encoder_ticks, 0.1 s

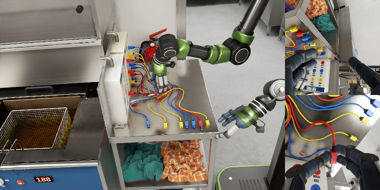R joints -21 16 99 -30 -98 -107, 570 -63 132, 6 21 -98, -55 82 14, 6, tips 0 -10 143, 12 13 146, -12 13 146. L joints -9 -47 141 -39 -50 -76, 343 206 140, 62 -29 -73, 42 91 0, 60, tips 0 39 145, 12 -38 147, -12 -38 147. Torso joints 757. Base. Camera 557 952 878, 7 -80 -60, -100 -2 -9
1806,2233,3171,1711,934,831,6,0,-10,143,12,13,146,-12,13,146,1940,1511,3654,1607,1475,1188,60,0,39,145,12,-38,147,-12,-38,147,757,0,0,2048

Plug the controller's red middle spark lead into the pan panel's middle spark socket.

1852,2291,3032,1690,902,1016,0,0,6,135,12,-1,140,-12,-2,139,1940,1511,3654,1606,1475,1188,60,0,40,146,12,-38,147,-12,-39,147,757,0,0,2048
